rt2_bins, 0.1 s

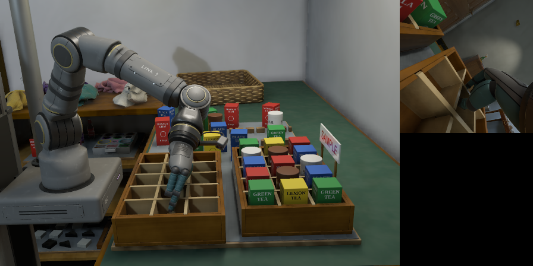R 397 -365 57, -28 -24 -93, -2 -97 25, 11, tips 13 22 105, 13 56 106, 5 36 64. Base. Camera 477 -1046 415, -3 95 -31, 100 2 -4

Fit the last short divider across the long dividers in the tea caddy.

0 130 139 136 129 125 130 157 128 125 128 128 131 128 128 128 127 128 128 128
